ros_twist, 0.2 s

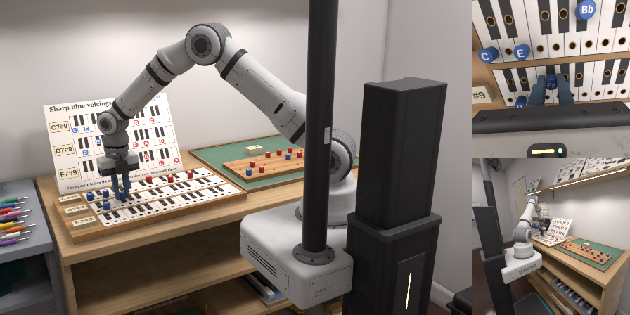R 514 405 42, -1 -1 -100, 3 -100 1, 17. Base. Camera -757 701 586, 83 -45 -33, -48 -88 -2

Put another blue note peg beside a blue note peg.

twist: {linear: {x: 0.000, y: -0.001, z: -0.009}, angular: {x: 0.00, y: 0.00, z: 0.00}}
gripper: {position: 0.000}
cmd_vel: {linear: {x: 0.000, y: 0.000}, angular: {z: 0.00}}
